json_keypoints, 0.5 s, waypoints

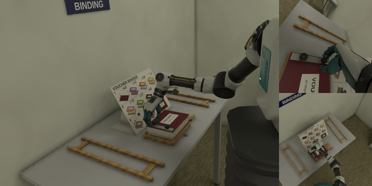R 472 -438 94, 0 -1 -100, 65 76 -1, 30, tips 15 24 124, 24 69 125, 6 69 125, -10 40 66, -21 39 59. Base. Camera 235 659 696, 25 -90 -36, -97 -23 -9
{"arm": {"points": [472.6, -436.3, 214.3, 455.7, -456.8, 94.7, 488.4, -419.2, 94.0], "thumb": [15.2, 24.5, 124.4], "index": [23.9, 69.5, 125.5], "middle": [5.8, 69.1, 125.3], "ring": [-9.8, 40.4, 66.1], "little": [-21.5, 39.5, 59.1]}, "base": [0.0, 0.0, 0.000]}

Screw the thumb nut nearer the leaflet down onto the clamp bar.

{"arm": {"points": [475.4, -436.6, 215.2, 470.9, -448.8, 95.3, 479.7, -425.2, 95.2], "thumb": [15.8, 35.5, 122.5], "index": [23.1, 62.2, 124.3], "middle": [6.1, 62.7, 123.9], "ring": [-9.9, 40.5, 65.0], "little": [-20.8, 39.5, 58.7]}, "base": [0.1, -0.1, 0.000]}
